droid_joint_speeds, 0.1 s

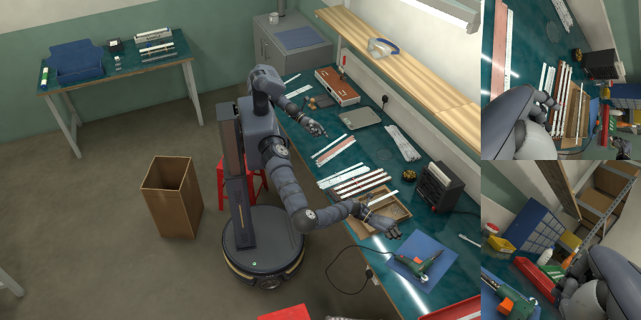R joints 55 83 -85 112 -11 -76 114, 519 -554 910, 47 -49 -74, 50 -54 67, 0, tips 21 44 80, 17 47 124, 6 44 74, -10 41 66, -22 38 59. L joints -6 77 -30 141 29 -8 149, 366 111 959, 11 -99 8, -79 -3 62, 56, tips 15 2 124, 15 -95 126, 6 -44 74, -10 -40 66, -21 -39 59. Torso joints 654. Base. Camera -104 -1379 2293, 1 72 -70, 99 -11 -10

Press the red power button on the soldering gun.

[0.03, 0.10, 0.06, 0.22, 0.07, -0.11, -0.09, 1.00, 0.000, 0.000, 0.000, 0.000, 0.000, 0.000, 0.000, 0.000, 0.000, 0.000, 0.000, 0.000, 0.000, 0.000, 0.000, 0.01, 0.00, -0.01, 0.00, 0.01, 0.00, 0.00, 0.41, 0.000, 0.000, 0.000, 0.000, 0.000, 0.000, 0.000, 0.000, 0.000, 0.000, 0.000, 0.000, 0.000, 0.000, 0.000, 0.000, 0.000, 0.000, 0.00]
